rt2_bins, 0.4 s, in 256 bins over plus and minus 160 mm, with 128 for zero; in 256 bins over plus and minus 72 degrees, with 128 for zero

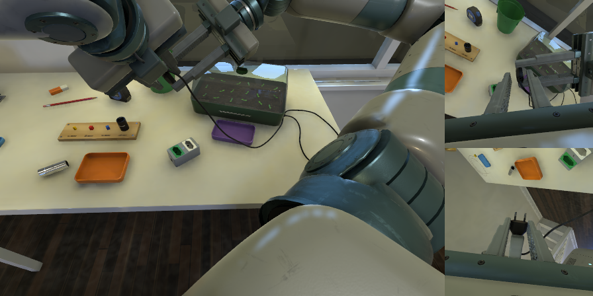R 442 -268 254, 26 86 -43, -85 -1 -52, 34. L 431 -249 269, 45 -52 -72, -26 -85 45, 32. Camera 107 -59 494, 44 -46 -77, -73 -69 0

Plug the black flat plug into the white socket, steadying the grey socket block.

0 128 128 128 128 128 128 254 129 127 127 128 128 128 191
